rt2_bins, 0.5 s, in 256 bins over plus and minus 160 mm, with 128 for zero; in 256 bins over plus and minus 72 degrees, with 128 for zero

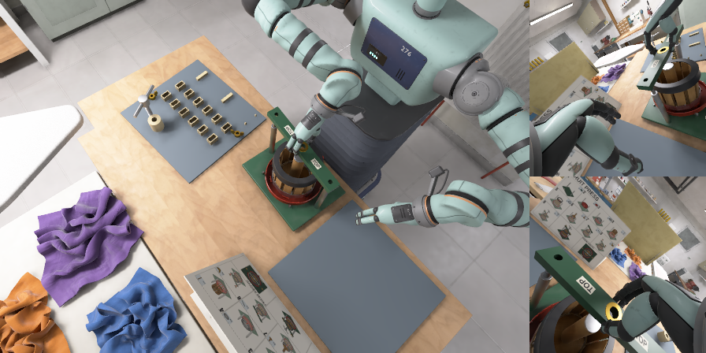R 449 39 225, 3 3 -100, 100 -7 3, 29, tips 12 17 104, 18 59 105, 4 59 105. L 443 289 235, -8 -14 -99, -87 50 -1, 66, tips 12 0 104, 20 -79 105, 5 -79 105. Base. Camera 800 266 952, -28 -28 -92, -77 64 4

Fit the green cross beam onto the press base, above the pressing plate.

0 127 128 128 129 128 128 213 128 128 128 128 128 128 128 128 128 134 86 123 111 138 156 41 128 128 128 128 128 128 128 128 128 128 128 128
